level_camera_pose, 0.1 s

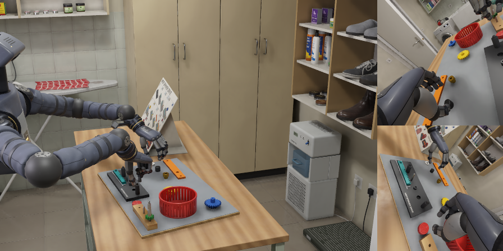R -188 719 1517, 0 100 3, 49 -2 87, 9, tips 15 29 124, 15 64 126, 7 44 74, -9 40 66, -21 39 60. L -147 751 1805, 22 96 -14, -80 26 54, 45, tips 15 -17 124, 21 -77 126, 4 -77 125, -12 -78 122, -27 -80 109. Base. Camera 828, 0 32 95, 100 1 0
R453680629500600503549498587009t500500500i500500500m500500500r500500500l500500500 L463688701522596486420526554045t500500500i500500500m500500500r500500500l500500500 B500500500

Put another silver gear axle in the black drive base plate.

R457681617500600501549499587010 Lt500501500m500499500
